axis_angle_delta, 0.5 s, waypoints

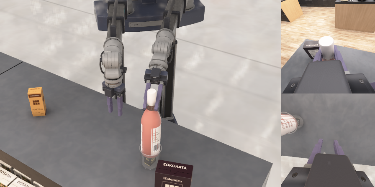R 739 -304 175, 0 1 -100, -67 -74 0, 34. L 895 -197 301, 81 -35 -47, -40 -92 0, 29. Camera 1837 -422 1064, -79 16 -59, 20 98 0

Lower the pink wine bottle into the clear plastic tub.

right position: 0.0 0.0 -0.3; rotation: 0.79 -0.61 0.06 0.1
left position: -0.2 0.1 -0.4; rotation: -0.56 0.74 0.38 0.3; gripper: 0.0
